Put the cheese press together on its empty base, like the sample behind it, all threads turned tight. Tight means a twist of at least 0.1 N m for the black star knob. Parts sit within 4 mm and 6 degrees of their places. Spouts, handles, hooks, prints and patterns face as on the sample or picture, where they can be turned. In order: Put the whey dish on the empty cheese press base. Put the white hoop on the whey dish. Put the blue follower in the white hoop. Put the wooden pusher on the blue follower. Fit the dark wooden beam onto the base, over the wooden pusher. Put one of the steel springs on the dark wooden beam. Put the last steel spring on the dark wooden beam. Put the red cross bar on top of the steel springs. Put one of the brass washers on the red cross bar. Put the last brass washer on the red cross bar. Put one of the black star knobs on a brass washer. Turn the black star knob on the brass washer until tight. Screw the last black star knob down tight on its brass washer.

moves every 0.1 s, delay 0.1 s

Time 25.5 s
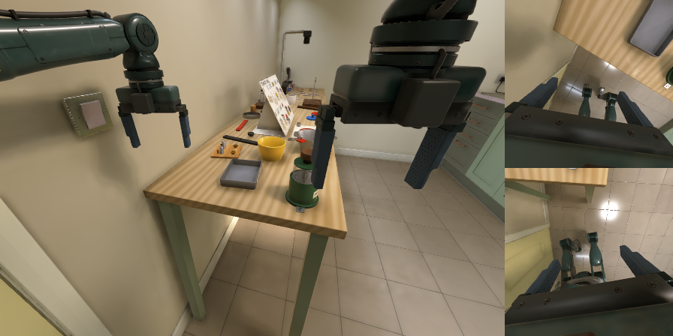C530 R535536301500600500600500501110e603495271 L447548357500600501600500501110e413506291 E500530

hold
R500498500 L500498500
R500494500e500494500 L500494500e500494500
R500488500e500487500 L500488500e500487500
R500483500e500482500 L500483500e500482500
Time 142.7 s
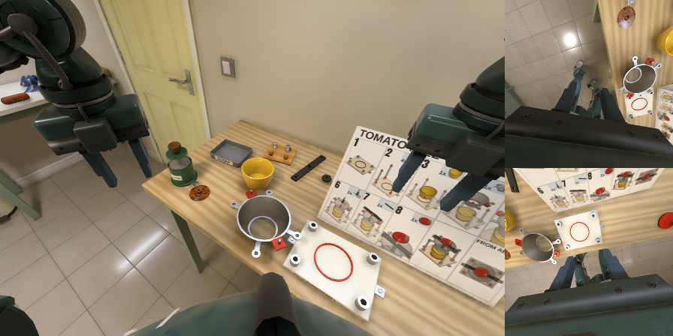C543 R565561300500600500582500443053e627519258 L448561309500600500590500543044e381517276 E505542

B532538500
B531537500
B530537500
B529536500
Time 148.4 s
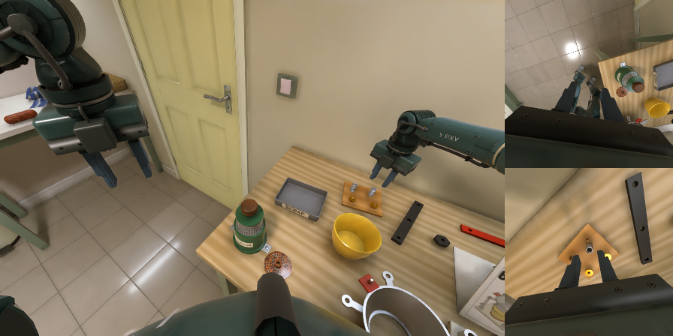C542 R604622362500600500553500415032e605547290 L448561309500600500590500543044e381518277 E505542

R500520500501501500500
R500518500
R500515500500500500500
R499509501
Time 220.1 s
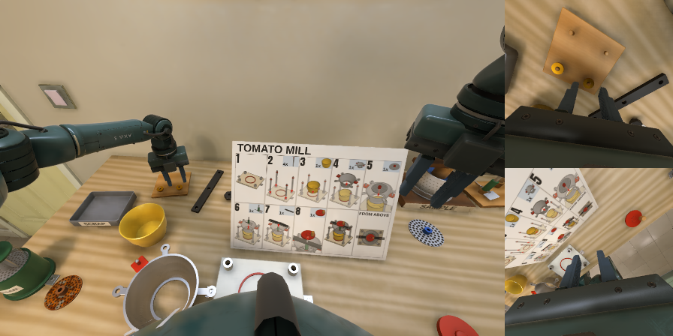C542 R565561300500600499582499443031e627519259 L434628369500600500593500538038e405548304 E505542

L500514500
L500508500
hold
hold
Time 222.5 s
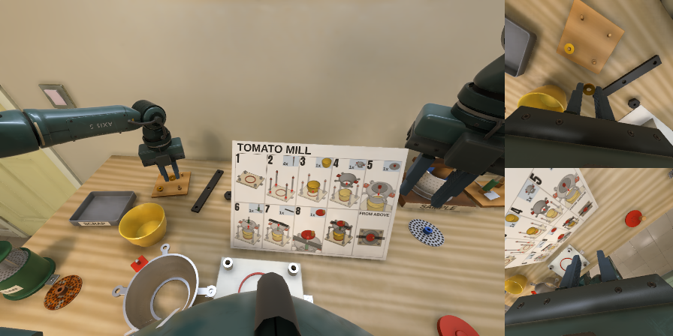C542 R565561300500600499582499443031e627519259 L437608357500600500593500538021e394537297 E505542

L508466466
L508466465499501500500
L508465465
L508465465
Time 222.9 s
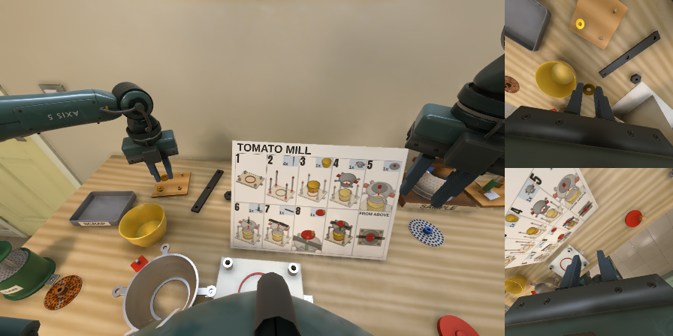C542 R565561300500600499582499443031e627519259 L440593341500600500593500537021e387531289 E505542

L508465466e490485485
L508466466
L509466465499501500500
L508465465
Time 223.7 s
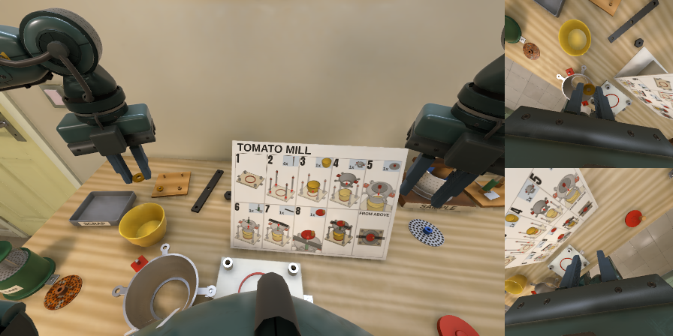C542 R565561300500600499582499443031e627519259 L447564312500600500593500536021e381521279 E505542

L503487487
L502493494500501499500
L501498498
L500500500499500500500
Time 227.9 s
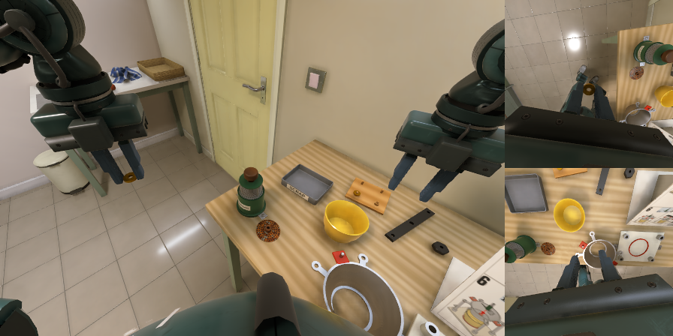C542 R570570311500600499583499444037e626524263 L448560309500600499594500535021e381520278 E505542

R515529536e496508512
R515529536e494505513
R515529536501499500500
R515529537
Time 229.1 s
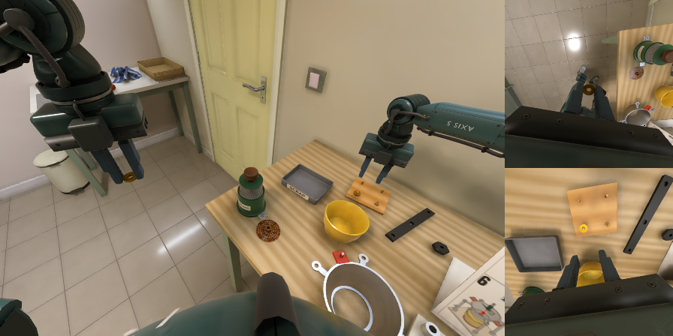C542 R589610358500600499584499446037e608541288 L448560309500600499594500535021e381520278 E505542

R504524513
R501517505501500500500
R500509501
hold
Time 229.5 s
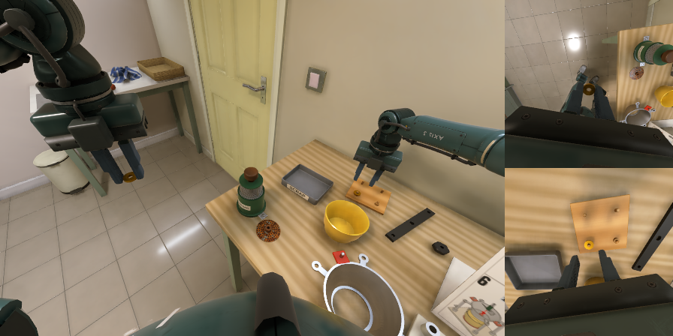C542 R591619362500600499584500446037e604545291 L448560309500600499594500535021e381520278 E505542

R499500500
hold
R500501500
R500509500
R501518500
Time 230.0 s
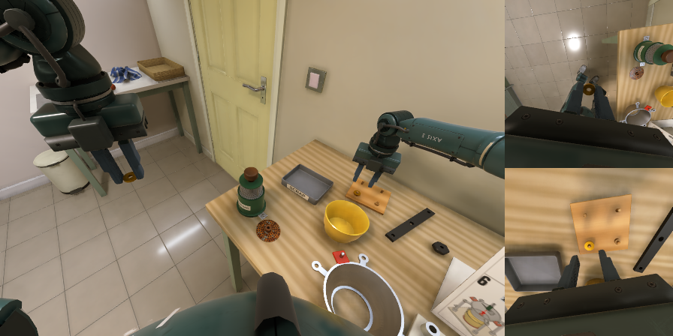C542 R591620362500600500584500446037e604546291 L448560309500600499594500535021e381520278 E505542

R501524501
R501525501
R501521500501500500500
R500515500
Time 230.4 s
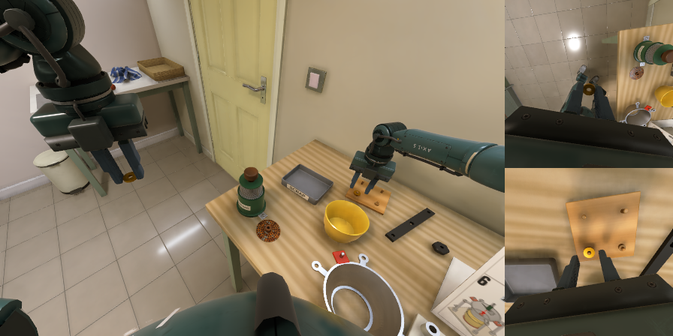C542 R591631362500600500584500446037e602552292 L448560309500600499594500535021e381520278 E505542

R500508500
hold
hold
hold
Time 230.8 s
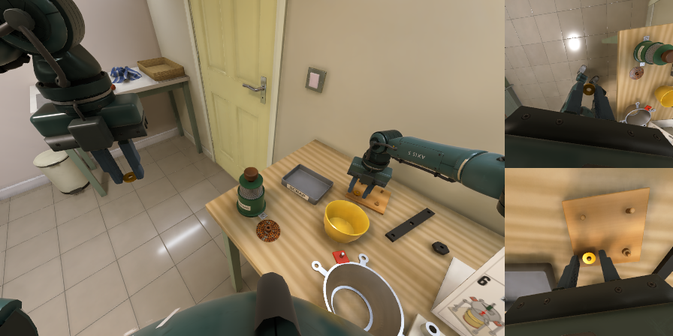C542 R591634362500600500584500446037e601553292 L448560309500600499594500535021e381520278 E505542

hold
hold
R501499500
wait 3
R500500500500500500482
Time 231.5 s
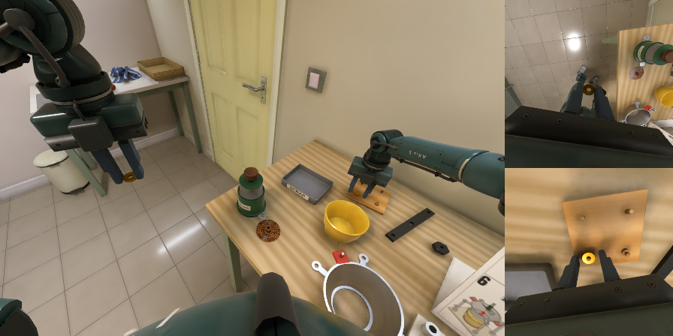C542 R592633362500600500584500446037e602553292 L448560309500600499594500535021e381520278 E505542

R500501500
hold
hold
hold
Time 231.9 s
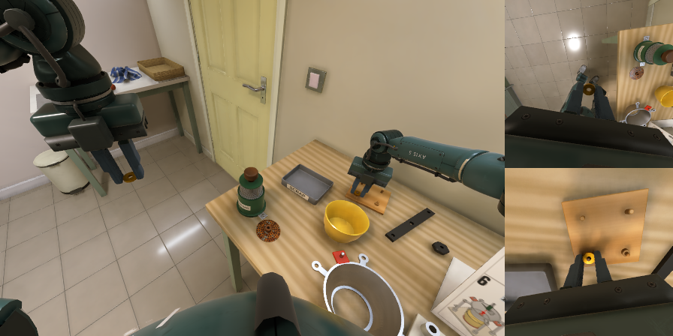C542 R592633362500600501584500446021e602553292 L448560309500600499594500535021e381520278 E505542

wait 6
R500501500
hold
hold
R500492500
R499481500
R500474499e507483498
R498472496
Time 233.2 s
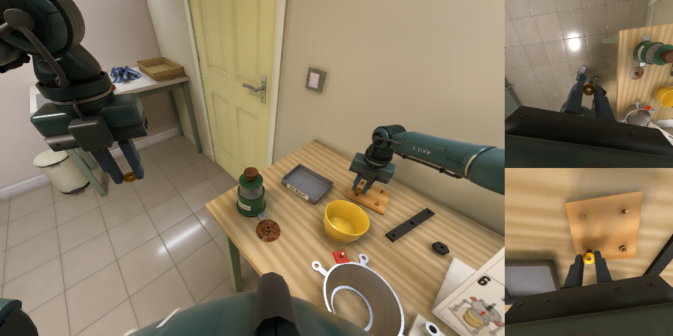C542 R591627362500600501584500446021e603548291 L448560309500600499594500535021e381520278 E505542

R494470486
R490468475
R487467468499499500500
R485466465
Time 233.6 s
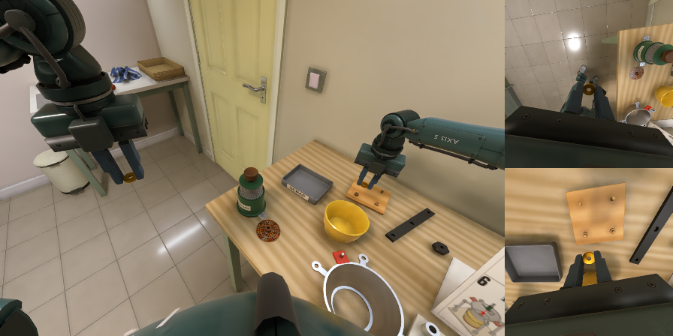C542 R587613353500600501584500446021e613540284 L448560309500600499594500535021e381520278 E505542

R485465464499499501500
R485465464500499501500
R485466464500499500500
R484466464499499500500e511483481
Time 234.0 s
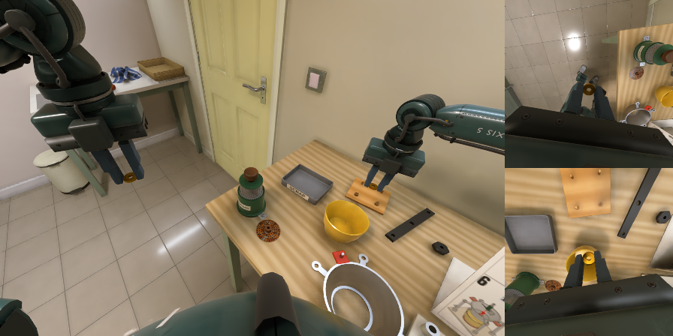C542 R581597337500600501585500448021e621533273 L448560309500600499594500535021e381520278 E505542

R484465464
R485465464499499500500
R485465464499498500500
R485466465
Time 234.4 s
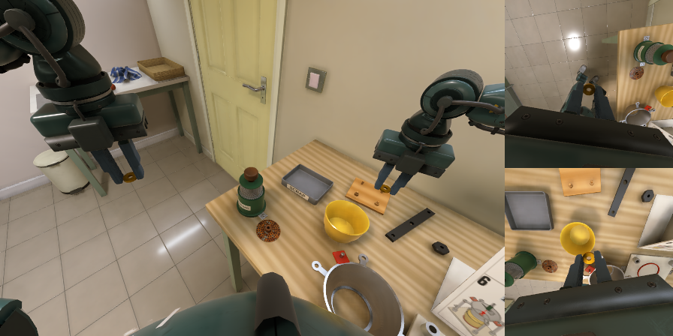C542 R574582321500600501586500449021e625527265 L448560309500600499594500535021e381520278 E505542

R485466465
R485466465499499500500
R486468467
R488472472
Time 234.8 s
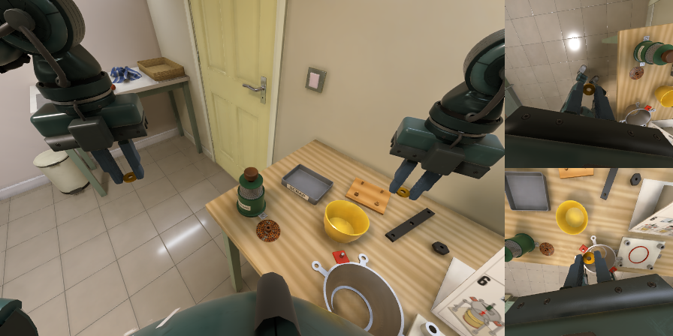C542 R568567306500600501587500450021e627523260 L448560309500600499594500535021e381520278 E505542

R491479479499499501500e500489493
R493486486e499491496
R496493493
R499497498
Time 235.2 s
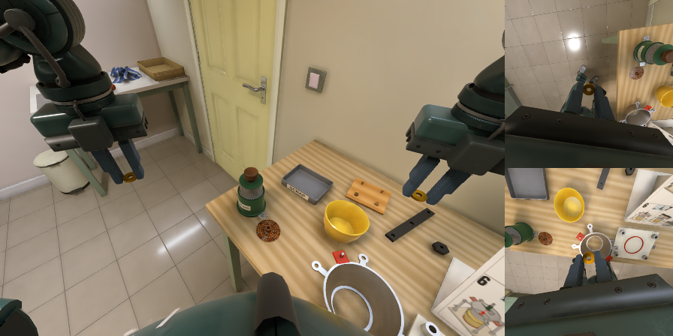C542 R565560300499600500587501451021e627520258 L448560309500600499594500535021e381520278 E505542

hold
hold
B499499500
B496498500
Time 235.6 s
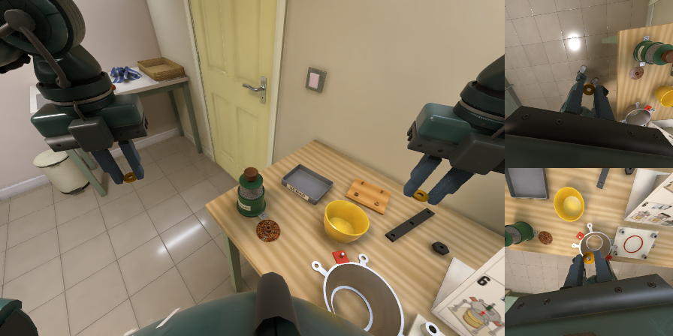C542 R565560300499600500587500451021e627520258 L448560309500600499594500535021e381520278 E505542

B490495500
B482490500
B475486500
B468482500
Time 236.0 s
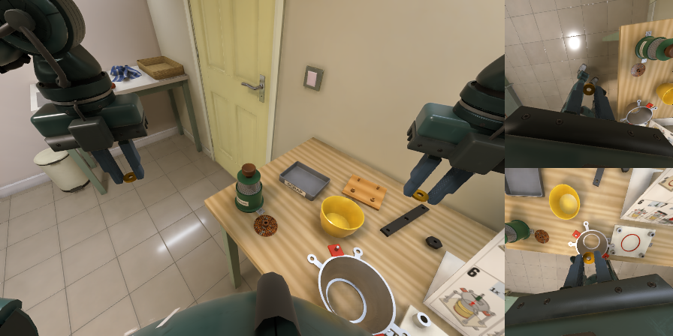C543 R565560300499600500587500451021e627519258 L448560309500600499594500535021e381520278 E505542

B462479500
B456476500
B452473499
B448471499
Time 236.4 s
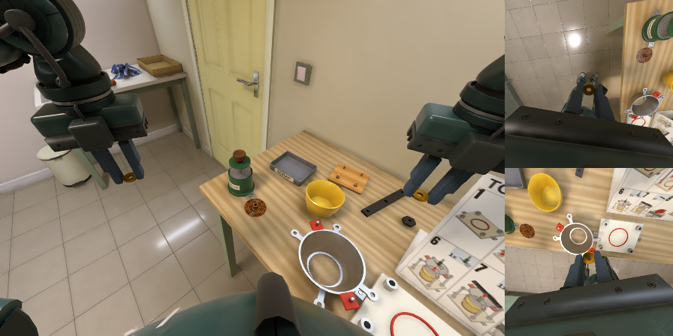C542 R565560300499600500587500451021e627519258 L448560309500600499594500535021e381520278 E505542

B444469500
B442468500
B440467500
B439467500
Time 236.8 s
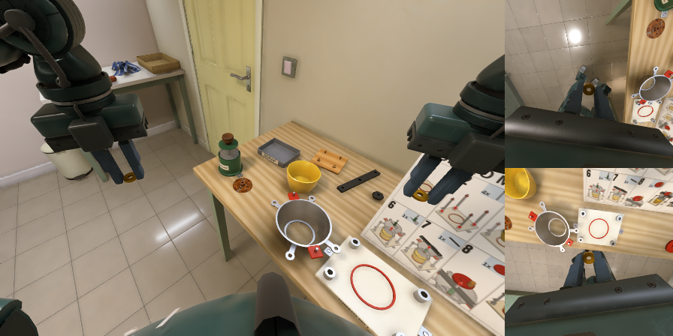C542 R565560300499600500587500451021e627520258 L448560309500600499594500535021e381520278 E505542

B440467500
B441467500
B443468500
B446470500
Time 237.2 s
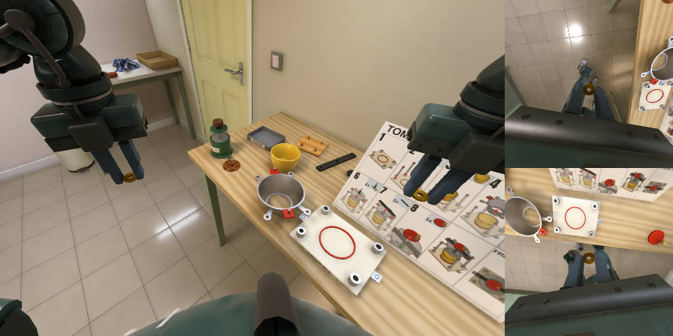C542 R565560300499600500587501451021e627520258 L448560309500600499594500535021e381520278 E505542

B450473500
B454475500
B459478500
B465481500
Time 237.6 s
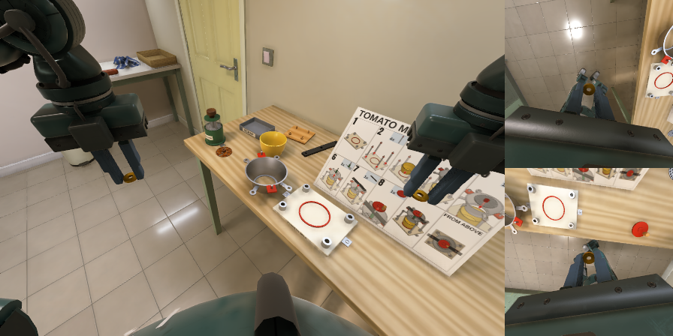C542 R565560300499600500587501451021e627520259 L448560309500600499594500535021e381520278 E505542

B472484500
B479488500
B486492500
B493496500
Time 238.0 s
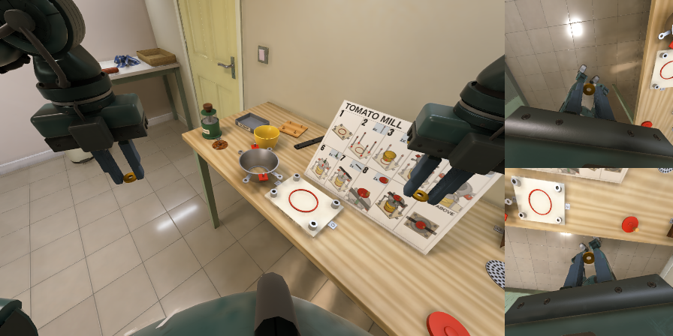C542 R565560300499600500587501451021e627520259 L448560309500600500594500535021e381520278 E505542

B498498498
B500497493
B499493487
B498488480
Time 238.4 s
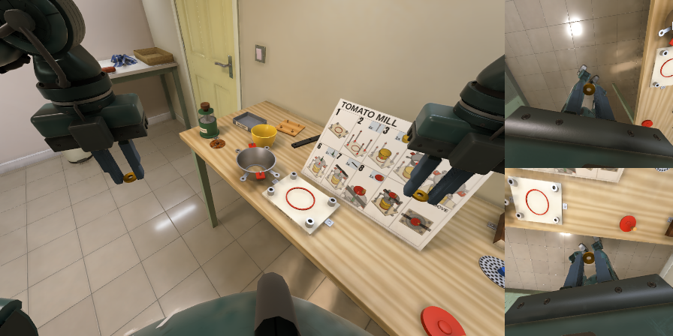C543 R565560300500600500587500451021e627519258 L448560309500600499594500535021e381520278 E505542

B497484473
B497481467
B497479462
B496476457
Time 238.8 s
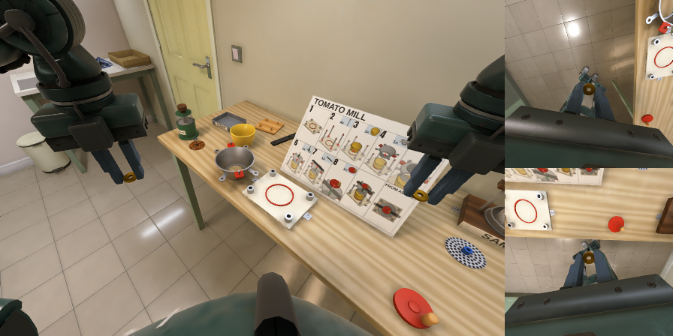C542 R565560300499600500587500451021e627520258 L448560309500600499594500535021e381520278 E505542

B495473452
B495470447
B494468443
B494467440
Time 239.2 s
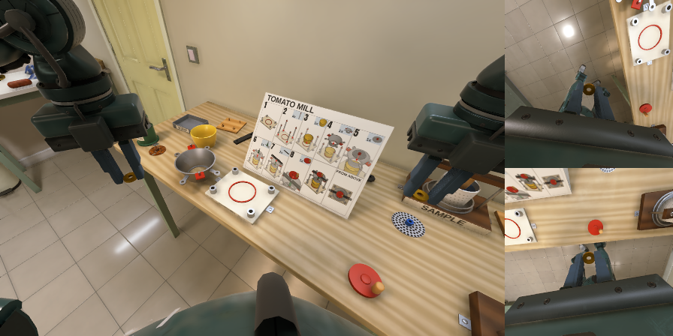C542 R565560300499600500587500451021e627520258 L448560309500600499594500535021e381520278 E505542

B494465437
B494464435
B493463434
B493462433
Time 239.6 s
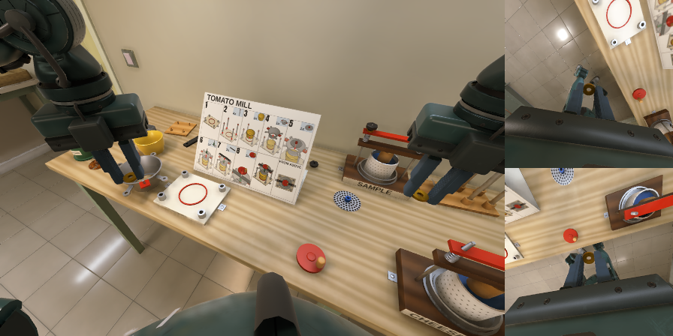C543 R565560300499600500587500451021e627520258 L448560309500600499594500535021e381520278 E505542

B493462432
B493463432
B493464434
B493464436
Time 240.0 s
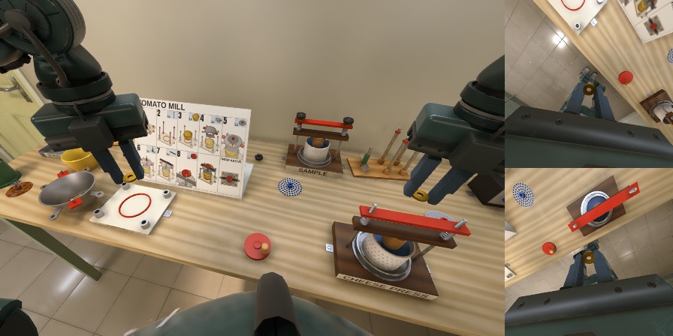C542 R565560300499600500587501451021e627520258 L448560309500600499594500535021e381520278 E505542

B494465438
B494467441
B494470445
R499500500500500499500 B495472449
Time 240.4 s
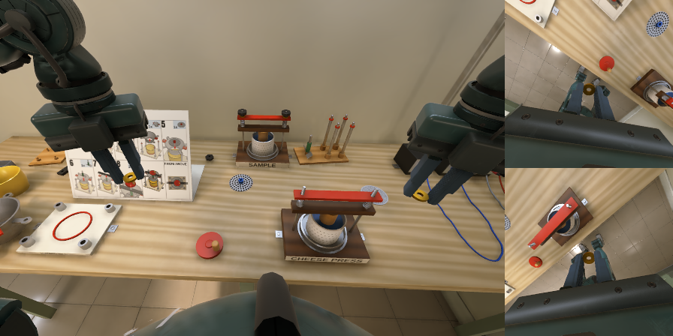C542 R565560300499600500587501451021e626520258 L448560309500600499594500535021e380520278 E505542

B496474453
B497477458
R500500500 B497480464
B497483470
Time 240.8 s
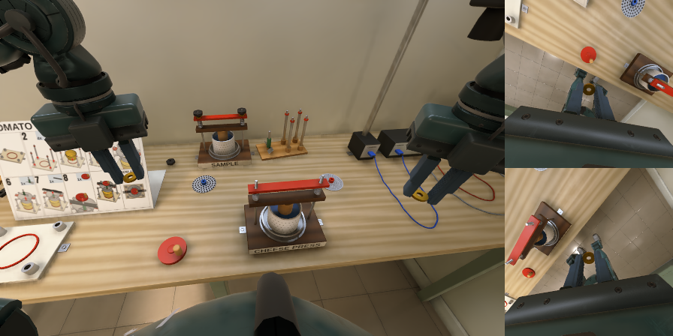C542 R565560300500600500587500451021e626519258 L448560309500600499594500535021e380520278 E505542

B498486476
B499490482
B499494489
hold
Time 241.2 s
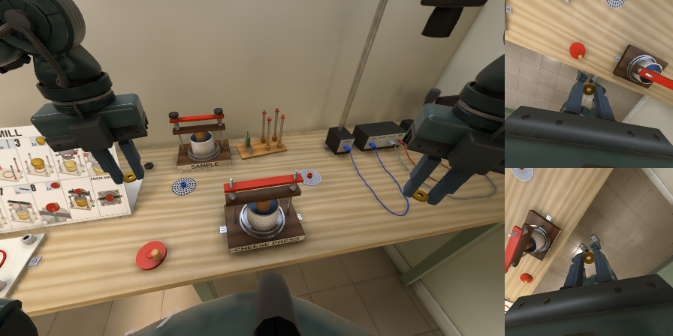C542 R565560300500600500587500451021e626519258 L448560309500600499594500535021e380520278 E505542

hold
hold
hold
hold
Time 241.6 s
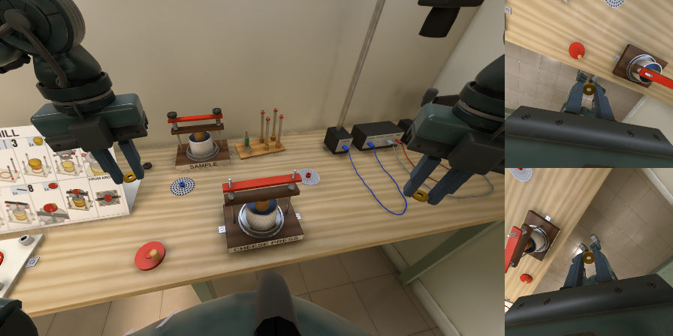C542 R565560300500600500587500451021e627519258 L448560309500600499594500535021e381520278 E505542

hold
hold
L508503505
L519507511
L529511516
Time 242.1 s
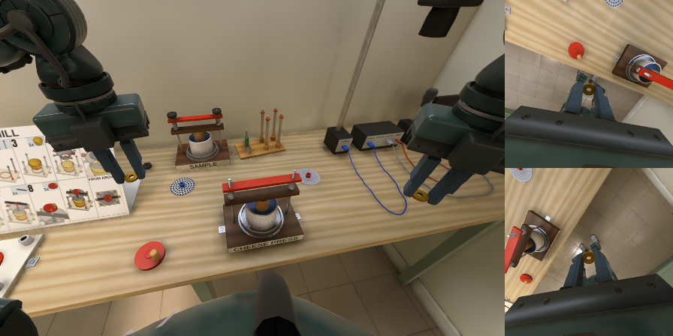C542 R565560300500600500587500451021e627519259 L451561310500600499594500535021e384519282 E505542

L535513520
L539515523501501500500
L541516524e536495530
L542516524e538496528
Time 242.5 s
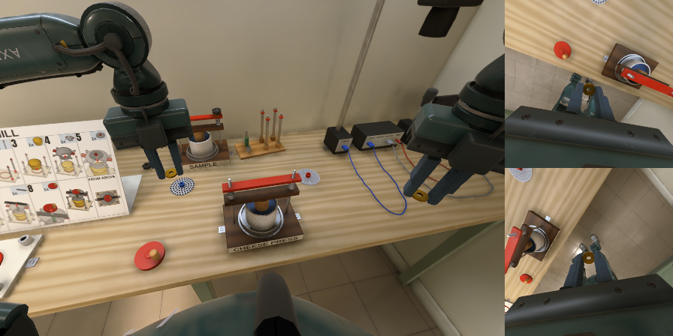C542 R565560300500600500587500451021e627519259 L466567319500600499594500534021e398517295 E505542

L541517523
L537519521502500499500
L530520517
L517519510
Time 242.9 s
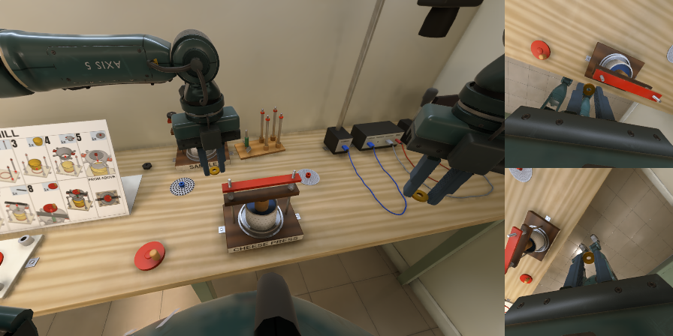C542 R565560300500600500587500451021e626519258 L483575329500600501594500534021e413519305 E505542

L506516504
L501510501
hold
hold
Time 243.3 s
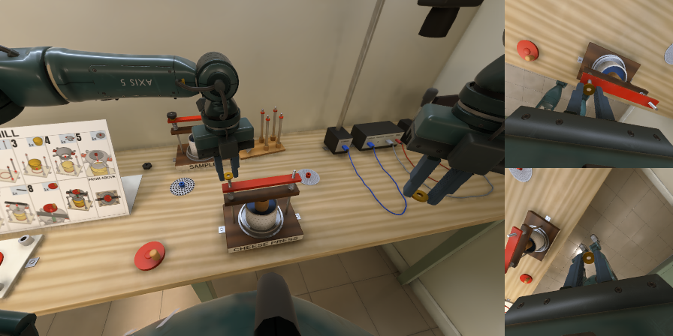C542 R565560300500600500587500451021e627519259 L486581331500600501594499535021e415521307 E505542

hold
L500501500
L500503501500501501500
L500505501499501501500
L501505501
